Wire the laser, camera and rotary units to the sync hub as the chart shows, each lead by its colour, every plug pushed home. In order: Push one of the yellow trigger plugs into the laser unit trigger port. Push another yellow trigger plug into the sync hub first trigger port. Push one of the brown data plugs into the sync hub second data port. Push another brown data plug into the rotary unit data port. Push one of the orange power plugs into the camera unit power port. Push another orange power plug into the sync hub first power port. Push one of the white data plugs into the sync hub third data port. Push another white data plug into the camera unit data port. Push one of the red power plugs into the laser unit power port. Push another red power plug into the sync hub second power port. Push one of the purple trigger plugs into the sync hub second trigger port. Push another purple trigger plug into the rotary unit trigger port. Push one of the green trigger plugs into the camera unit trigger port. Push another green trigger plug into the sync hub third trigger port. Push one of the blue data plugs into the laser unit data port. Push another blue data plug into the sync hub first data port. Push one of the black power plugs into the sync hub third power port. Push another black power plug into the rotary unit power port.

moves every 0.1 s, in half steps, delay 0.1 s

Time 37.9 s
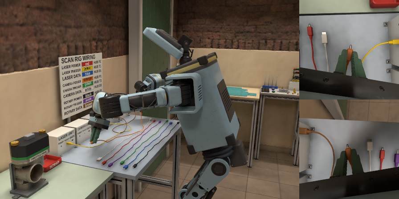C514 R485643754501591542600501496012e550580772 L428644602473591468423499563012e461582545

R435488413500464500500e431492464 L480484532500536500500
R431496412500464500500e428494457 L481494534500536500500e495488513
R433500413500466500500e433500454 L481500534500534500500
R433500413498464500500e436502451 L479498534500536500500
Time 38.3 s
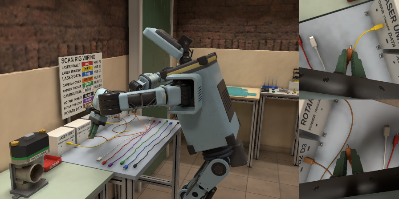C514 R471641736490590542597500523012e535578765 L423641609466591476442500582012e460579548

R435502413498464500500e440502450 L481502532500536500500
R435500413500464502500 L481500534502536500500
R434500411500464502500 L481500534502536500500
R434500411500464502500 L481500534500536500500
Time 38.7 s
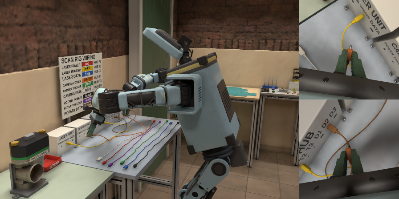C514 R457641717480591537588500548012e522578753 L419641616461591486466499594012e459579550

R434500411500466502500 L481500534500534500500
R436500412500464500500 L483500535500534500500
R436500412500464500500 L483500535500536500500
R436500412500464502500 L483500533502536500500
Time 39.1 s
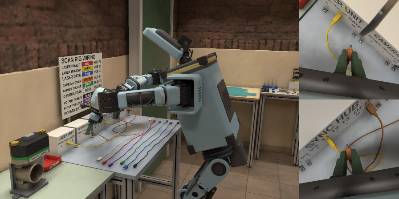C514 R443641697471591531572499569012e511579739 L415641624458591497492500600012e458578552

R434500409498464501500 L483500533502536500500
R436502412498464501500 L483504533500536500500
R445512424500464502500 L486518530500536500500
R459526442500466502500 L490532522500534500500
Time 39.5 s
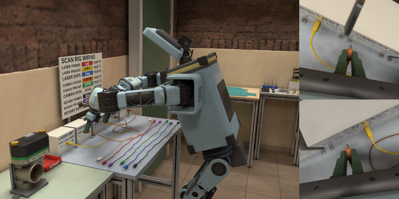C514 R429642678464591521551500586012e503580723 L411642631459591508519499598012e457579554

R475536467500474502500 L495540513500526500500
R491538487500484500500 L499540506500516500500
R498526500500492500500 L500526502502508500500
R500510500
